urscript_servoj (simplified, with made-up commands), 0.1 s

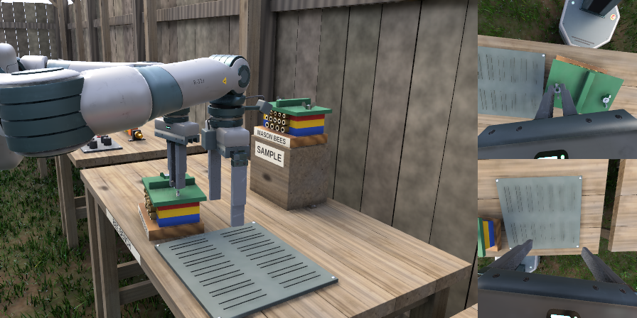R joints 99 71 -93 106 94 -95 35, 538 -469 178, 0 0 -100, 0 -100 0, 128. L joints 89 -6 -87 88 -91 93 119, 503 -180 135, 0 0 -100, -42 91 0, 17. Torso joints 699. Base. Camera 289 -1192 495, 34 90 -28, 94 -35 2
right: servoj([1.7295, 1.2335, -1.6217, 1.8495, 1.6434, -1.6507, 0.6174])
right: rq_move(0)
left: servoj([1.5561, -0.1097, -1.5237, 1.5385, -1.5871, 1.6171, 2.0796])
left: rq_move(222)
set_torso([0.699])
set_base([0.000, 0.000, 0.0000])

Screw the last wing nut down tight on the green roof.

left: servoj([1.5376, -0.1075, -1.5404, 1.5382, -1.6072, 1.6006, 2.0765])
left: rq_move(242)
set_base([0.000, 0.000, 0.0004])
